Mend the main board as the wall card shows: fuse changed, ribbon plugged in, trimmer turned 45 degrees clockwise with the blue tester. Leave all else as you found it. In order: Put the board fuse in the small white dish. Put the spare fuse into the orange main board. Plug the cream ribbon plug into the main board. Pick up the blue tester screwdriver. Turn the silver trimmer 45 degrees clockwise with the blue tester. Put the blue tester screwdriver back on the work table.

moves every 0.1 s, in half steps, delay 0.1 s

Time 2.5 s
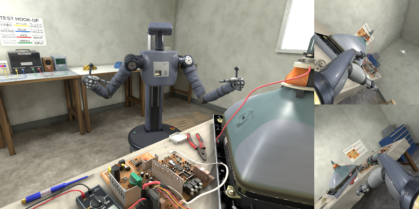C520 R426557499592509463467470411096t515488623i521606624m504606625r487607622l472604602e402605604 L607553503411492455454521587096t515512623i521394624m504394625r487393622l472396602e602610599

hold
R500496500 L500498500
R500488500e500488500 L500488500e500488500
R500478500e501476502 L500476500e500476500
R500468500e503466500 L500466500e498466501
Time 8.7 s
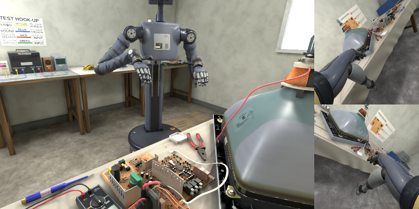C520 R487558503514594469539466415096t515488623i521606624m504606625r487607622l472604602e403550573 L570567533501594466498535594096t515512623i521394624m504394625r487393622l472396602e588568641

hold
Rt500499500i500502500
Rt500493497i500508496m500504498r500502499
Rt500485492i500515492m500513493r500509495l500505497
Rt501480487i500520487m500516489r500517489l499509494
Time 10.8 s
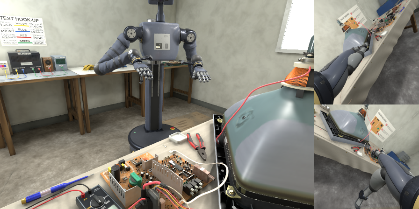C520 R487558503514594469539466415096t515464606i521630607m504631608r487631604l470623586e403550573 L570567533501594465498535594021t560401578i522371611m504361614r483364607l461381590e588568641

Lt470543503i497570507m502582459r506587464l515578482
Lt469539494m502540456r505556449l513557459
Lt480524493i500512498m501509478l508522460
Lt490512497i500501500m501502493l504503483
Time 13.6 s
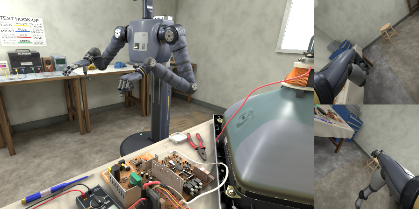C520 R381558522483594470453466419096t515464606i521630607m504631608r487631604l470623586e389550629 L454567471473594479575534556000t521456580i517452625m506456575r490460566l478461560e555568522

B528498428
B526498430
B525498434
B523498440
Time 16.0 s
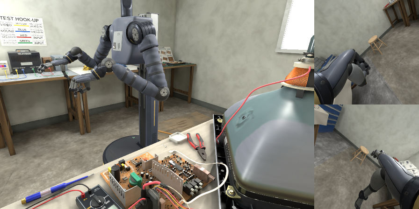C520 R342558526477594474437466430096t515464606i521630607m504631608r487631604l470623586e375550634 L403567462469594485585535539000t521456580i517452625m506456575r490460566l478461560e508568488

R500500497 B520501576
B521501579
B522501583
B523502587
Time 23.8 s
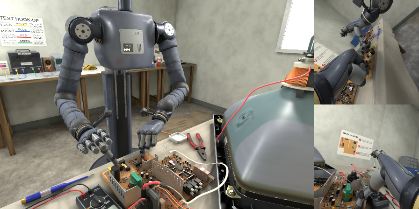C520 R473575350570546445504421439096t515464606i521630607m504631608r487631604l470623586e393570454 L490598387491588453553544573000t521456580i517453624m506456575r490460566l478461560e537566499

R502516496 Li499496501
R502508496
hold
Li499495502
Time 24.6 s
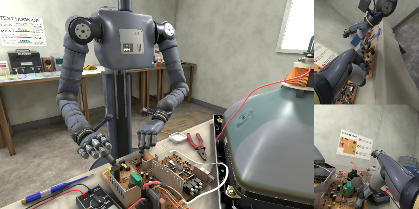C520 R473578350570546445504421439096t515464606i521630607m504631608r487631604l470623586e394570455 L490598387491588453553544573000t521456580i517453624m506456575r490460566l478461560e537566499

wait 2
R499504496
hold
R499506496
R499514496
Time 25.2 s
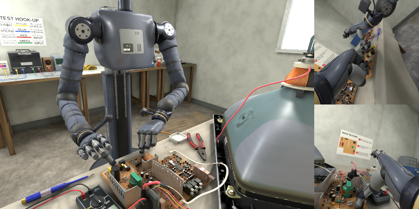C520 R473578349570546445504421439096t515464606i521630607m504631608r487631604l470623586e394570454 L490598387491588453553544572000t521456580i517452624m506456575r490460566l478461560e537566499

R499524496 Li499496501
R500526497
R500524497
Li499494502
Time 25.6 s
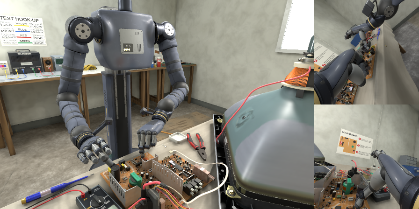C520 R473581349570546445504421439096t515464606i521630607m504631608r487631604l470623586e395570454 L490598387491588453553544572000t521456580i517452624m506456575r490460566l478461560e537566499

hold
R499506496
Rt499498499 L499532498i500498501
Li500497501
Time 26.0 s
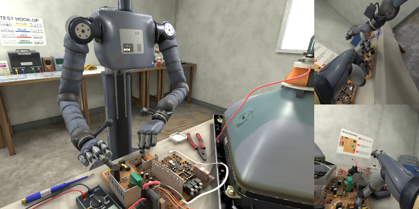C520 R473583349570546445504421439096t516465607i521630607m504631608r487631604l470623586e395570454 L490598387491588453553544573000t521456580i517452625m506456575r490460566l478461560e537566499

R496508493
R495510491t498498498
R494510489t496498498
R491508489t494498498
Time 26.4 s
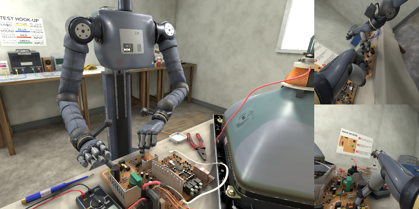C520 R473583349570546445504421439096t518464607i521630607m504631608r487631604l470623586e395570454 L490598387491588453553544572000t521456580i517452625m506456575r490460566l478461560e537566499

R490506488
R490506488t493498498
R491504489t494498498
R491504489t493498498
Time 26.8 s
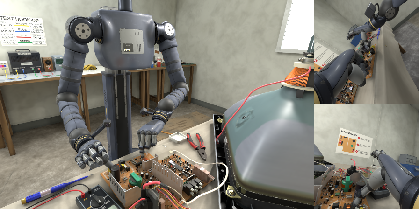C520 R472583348570546445503421438096t521464607i521630607m504631608r487631604l470623586e394570453 L490598387491588453553544573000t521456580i517452625m506456575r490460566l478461560e537566499

R492502491t492498498 Li499498500
R494500489t490499498
Rt488499498
Li499494502
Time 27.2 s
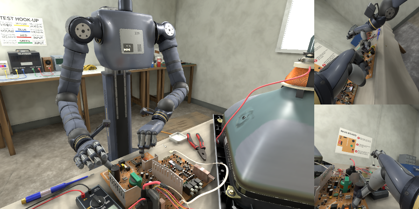C520 R471583347570546445503421438096t522463605i521630607m504631608r487631604l470623586e394570453 L490598387491588453553544572000t521456580i517451624m506456575r490460566l478461560e537566499

Rt487500499 Li499493502
Rt490500499 Li500499500
Li499497501
R500508497t495499499 Li500501500
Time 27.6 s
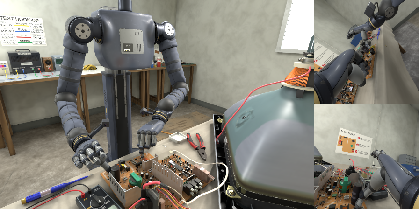C520 R471582347570546445503421438096t513463605i521630607m504631608r487631604l470623586e393570453 L490598387491588453553544572000t521456580i517451624m506456575r490460566l478461560e537566499

R502514499 Li499496501
Li500500499
R502514496t497499498 Li500503499
Rt498498498 Li501504499
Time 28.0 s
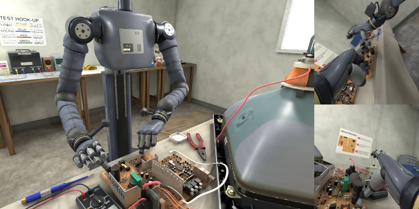C520 R471582347570546445504421439096t512464606i521630607m504631608r487631604l470623586e393569453 L490598387491588453553544572000t521456580i517451624m506456575r490460566l478461560e537566499

Li500501500
Rt498497497 L500534500i501504499
R501510494 Li501504498
R499508493t499496497 Li501505498
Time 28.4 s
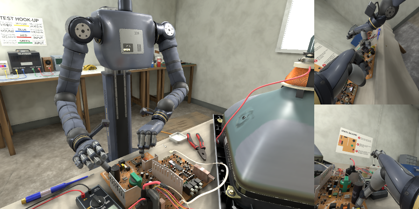C520 R471583347570546446504421438096t513464606i521630607m504631608r487631604l470623586e393569453 L490598387491588453553544572000t521456580i517453624m506456575r490460566l478461560e537566499

R495508491 Li501508497
R494506489t499496497
R492506491 Li502509496
R491506489 Li501507497
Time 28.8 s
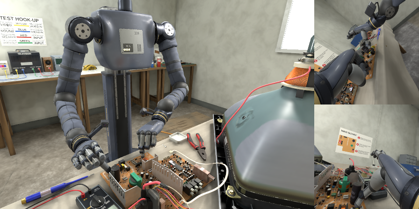C520 R470583347570546446504421438096t516463605i521630607m504631608r487631604l470623585e393569452 L490598386491588453553544572000t521456580i518454624m506456575r490460566l478461560e537566499

hold
L501536504i501506497
Rt494497497 Li501505497
Rt493497496
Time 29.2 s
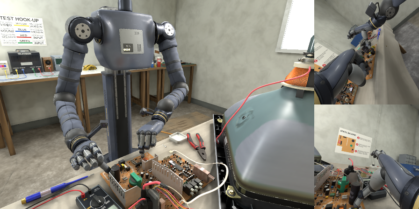C520 R469583346570546445503421438096t518463605i521630607m504631608r487631604l470624585e392569452 L490598386491588453553544572000t521456580i518454624m506456575r490460566l478461560e537566499

hold
R498498494t492497496 Li500503499
R500488497
R506486501t493498497 Li501504498
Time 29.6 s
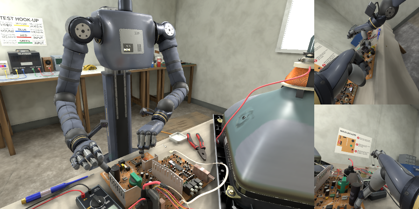C520 R469582346570546445503421438096t516463605i521630607m504631608r487631604l470624585e393569452 L490598386491588453553544572000t521456580i518454623m506456575r490460566l478461560e537566499

R514492507t498498499 Li501507497
R519502510t504500501
R519506510t505500501
R512514505t504500501 Li502508496
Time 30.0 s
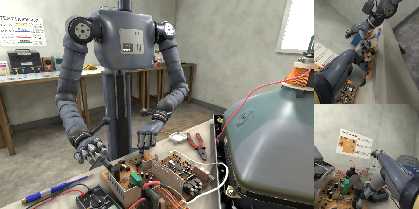C520 R472580348570546445504421439096t512463605i521630607m504631608r487631604l470624585e393570453 L490598386491588453553544572000t521456580i518455623m506456575r490460566l478461560e537566499

R506522501 Li502510495
R502518496
Li500511495
Li502512494
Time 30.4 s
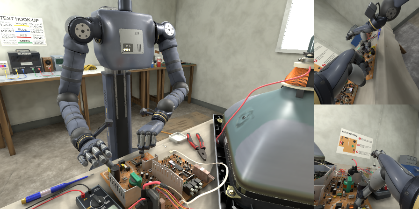C520 R473583349570546445504421439096t517464606i521630607m504631608r487631604l470624585e395570454 L490598386490588453553544572000t521456580i518456623m506456575r490460566l478461560e537566499

R500506497
Rt498500499 Li502511494
R499508496 Li502511495
R499510496t497499499
R496510493
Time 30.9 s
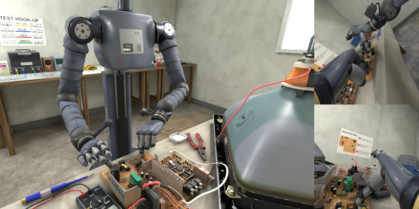C520 R473583349570546445504421439096t517465607i521630607m504631608r487631604l470624585e395570454 L490598386491588453553544572000t521456580i518457623m506456575r490460566l478461560e537566499

R494510492t496498499 Li502510494
R492508491 L503536503i502510495
R492508491t493498498 Li502509495
R491508489 Li502508496
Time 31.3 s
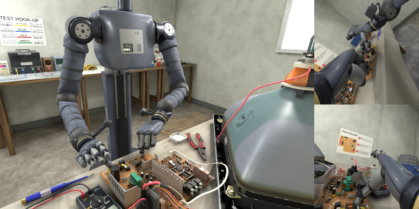C520 R472583349570546445504421438096t519464607i521630607m504631608r487631604l470624585e394570454 L490598386490588453553545572000t521456580i518457623m506456575r490460566l478461560e537566499

R491508489
R491508489t491498498
Rt490497497
Rt489497497
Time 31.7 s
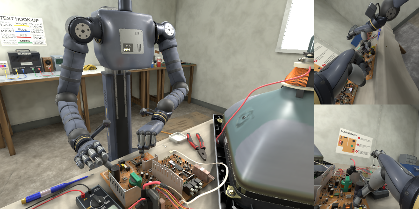C520 R471583348570545445503421438096t521465607i521630607m504631608r487631604l470624585e394570453 L490598386490588453553545572000t521456580i518456623m506456575r490460566l478461560e537566499

Rt488497497
Rt486497497 Li502509496
Rt485497496
R494510492t487497496
R492508491t490497496 Li502508496
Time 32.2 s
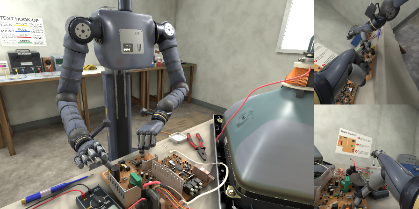C520 R471583348570545445502422438096t520464607i521630607m504631608r487631604l470624585e394570453 L490598386490588453553545572000t521456580i518456623m506456575r490460566l478461560e537566499

Rt488497496 Li501507497
R494506492t488497496 Li501506497
R494504492t489497496
Rt490497496 L503536503i501507496
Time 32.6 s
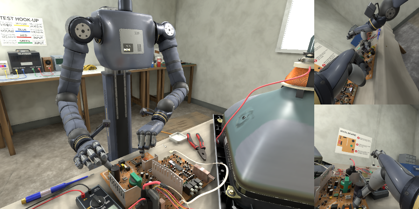C520 R471583347570545445502422438096t520463606i521630607m504631608r487631604l470624585e394570453 L490598386490588453553544572000t521456580i518456623m506456575r490460566l478461560e537566499

Rt493497496
Rt496497495 Li501506497
Rt497497496 Li500503498
R500502497t497497496 L504536505
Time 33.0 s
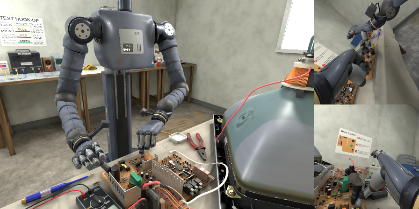C520 R470583347570546445503421439096t515463605i521630607m504631608r487631604l470624585e393570453 L490598386490588453553544572000t521456580i518456623m506456575r490460566l478461560e537566499

R499494496 L503522503
R499484496 L503504503i500503499
R499474498 L506484508504498499500
R500472503501498504500t502499500 L513464518503492500500i501505498
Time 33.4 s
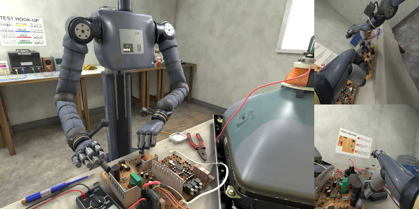C520 R470581346570546445504421439096t511463605i521630607m504631608r487631604l470624585e393569452 L490598386491589455553543573000t521456580i518454623m506456575r490460566l478461560e537566499

R496478508505498509500t504500501 L526454538503482503500i500499501
R493492511509498514500 L543460558503472503500i499495502
R489502512510498518500 L553464570504466505500
R486506512509498521500 L556464573504464505500i499497501
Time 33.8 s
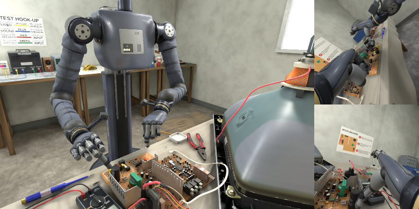C520 R469577348567552448509424436096t514463605i521630607m504631608r487631604l470624585e388568452 L496590394495590456543542580000t521456580i518455624m506456575r490460566l478461560e534569508

R486506512512496524500 L561466574505464503500i500498501
R486506512514496523500 L564468574505464503500
R486506514514496523500 L572474571504464505500
R486508514512496524500 L581482566504464505500
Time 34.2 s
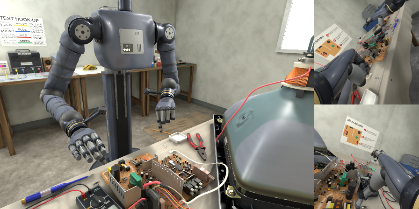C520 R466579350559567454523432430096t515463606i521630607m504631608r487631604l470624585e379563449 L509582410503591458519540589000t521456580i518453624m506456575r490460566l478461560e528572526

R487506513513498525500e459468466 L587488561504464505500
R487508513515498524500e462466464 L590492555504464505500
R486506512514496523500e467466463 L592494554505466503500
R489508512514496523500 L590494555505466503500
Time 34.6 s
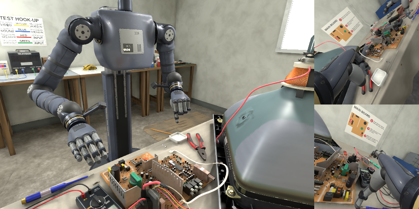C520 R463581354546580463535445424096t515463606i521630607m504631608r487631604l470624585e371557442 L527579423510592462494539592000t521456580i518453624m506456575r490460566l478461560e524570539

R489506512512496524500 L590494555504466505500e487492534
R487506513512496524500 L592494554504466505500
R488506510512496521500 L587494552505468503500
R491506508510498518500 L579494549504470502500
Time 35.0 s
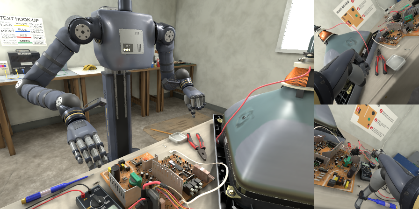C520 R460583357533590472546459421096t515463606i521630607m504631608r487631604l470624585e366550435 L546577436515594468470535589000t521456580i518453624m506456575r490460566l478461560e523568547

R494506508507498512500 L562496537503476503500
R495504507505498509500 L543496527501484502500
L524498514501492502500
R500500500501500502500 L508500504502496499500
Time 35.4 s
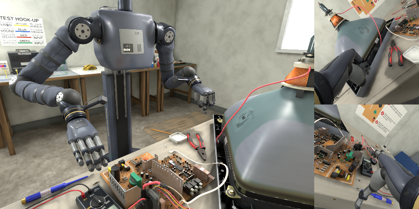C520 R458584359524595477551468420096t515463606i521630607m504631608r487631604l470624585e364547430 L560576444518595473454533583000t521456580i518453624m506456575r490460566l478461560e523567550

R500500500
L500500500500500500500
hold
L500500500
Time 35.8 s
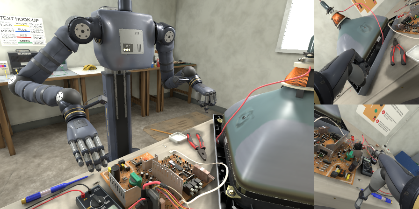C520 R457584359523595478551469420096t515463606i521630607m504631608r487631604l470624585e364547430 L561576445518595473453532582000t521456580i518453624m506456575r490460566l478461560e523567550

hold
hold
hold
R500498503
R501498504
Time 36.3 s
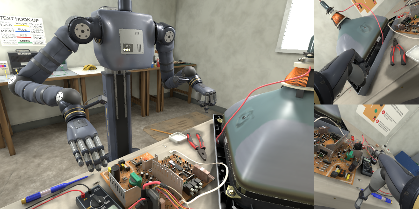C520 R457584359523595478551469420096t515463606i521630607m504631608r487631604l470624585e364547430 L561576445518595473453532582000t521456580i518453624m506456575r490460566l478461560e523567550

hold
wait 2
Rt500501501i499499501m500498500
Rt500505506i498494507m500481506r500491505l500500501
Rt502512511i496486512m500442501r500456511l501480516
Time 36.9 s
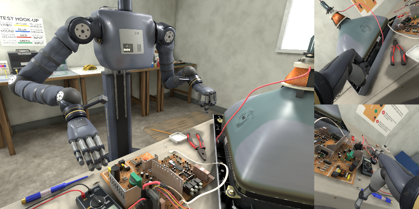C520 R457584359523595478551469420096t515464606i521629607m504629608r487631604l470624585e364547430 L561576445518595473453532582000t521456580i518453624m506456575r490460566l478461560e523567550

Rt501519514i495479514m502422478r501419488l505442518
Rt501519512i496481511m502436462r502423465l509420490
Rt501514507m503469467r505454456l508437460
Rt500507503l506470459
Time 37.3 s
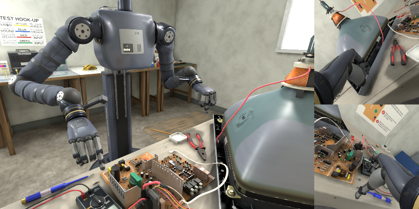C520 R457584359523595478551469420080t516483621i515609622m506548585r489546587l475552594e364547430 L561576445518595473453532582000t521456580i518453624m506456575r490460566l478461560e523567550

Rt499503501m500498494l501496478
Rm500499497r500499494l500500493
Rt499514502i500492502
R499502498500498503500t500516500i500489502
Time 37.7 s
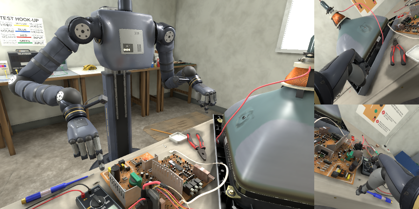C520 R457584359523595478551469420072t515488623i515606624m506544575r490540568l478539560e364547430 L561576445518595473453532582000t521456580i518453624m506456575r490460566l478461560e523567550

R500504497t500515499i500489501
R500504497500496503500t500509493i500488495
R500504497500496503500t500511487i500489491
R500504497500496503500t501510485i501487483
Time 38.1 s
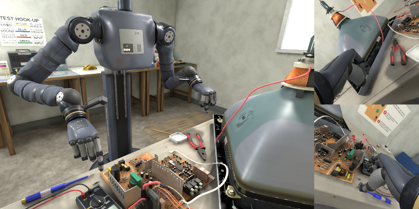C520 R457585359521595478553470421044t515507621i515588623m506544575r490540567l478539559e364546429 L561576445518595473453532582000t521456580i518453624m506456575r490460566l478461560e523567550

Rt501512488i501489486
R499504498498498501500t501512494i501490492
R499504498500496503500i501490498
R499506498500496503500t501511499i501488500
